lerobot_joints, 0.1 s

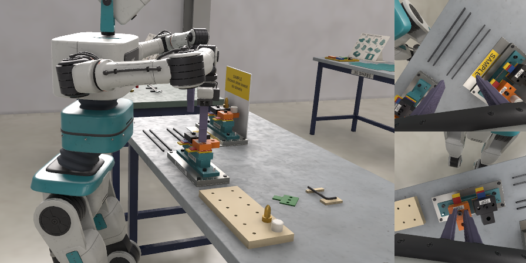R joints 100 18 -91 106 -81 90 -96, 379 -17 123, 0 0 -100, -7 100 0, 18. L joints 100 71 -83 130 -77 100 -137, 330 280 152, 0 0 -100, 30 95 0, 87. Torso joints 366. Base. Camera 455 -1417 546, -6 96 -28, 100 8 5
{"right_j1.pos": 99.6, "right_j2.pos": 17.7, "right_j3.pos": -90.8, "right_j4.pos": 105.6, "right_j5.pos": -80.6, "right_j6.pos": 89.5, "right_j7.pos": -96.3, "right_grip.pos": 14, "left_j1.pos": 99.6, "left_j2.pos": 71.0, "left_j3.pos": -82.9, "left_j4.pos": 130.3, "left_j5.pos": -77.1, "left_j6.pos": 100.1, "left_j7.pos": -136.9, "left_grip.pos": 68, "t1.pos": 366.2, "forward.pos": 0.0, "left.pos": 0.0, "turn_left.pos": 0.0}

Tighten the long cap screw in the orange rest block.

{"right_j1.pos": 99.5, "right_j2.pos": 17.6, "right_j3.pos": -90.7, "right_j4.pos": 105.5, "right_j5.pos": -80.7, "right_j6.pos": 89.7, "right_j7.pos": -97.6, "right_grip.pos": 0, "left_j1.pos": 99.6, "left_j2.pos": 71.0, "left_j3.pos": -82.9, "left_j4.pos": 130.3, "left_j5.pos": -77.1, "left_j6.pos": 100.1, "left_j7.pos": -136.9, "left_grip.pos": 68, "t1.pos": 366.2, "forward.pos": 0.0, "left.pos": 0.0, "turn_left.pos": 0.0}
